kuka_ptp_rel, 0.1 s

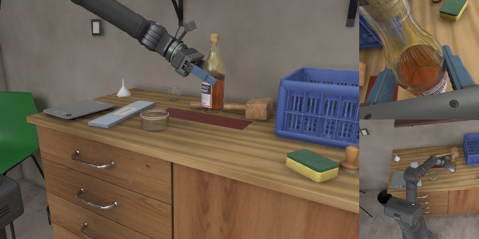R joints 37 30 89 -74 49 -76, 422 -505 174, -6 -86 -50, -100 6 0, 61. Camera -394 -684 320, 90 31 -30, 33 -94 0

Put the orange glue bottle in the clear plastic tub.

PTP_REL {A1 -2.12, A2 -1.28, A3 1.57, A4 0.42, A5 1.68, A6 1.02}
GRIP(55.3)
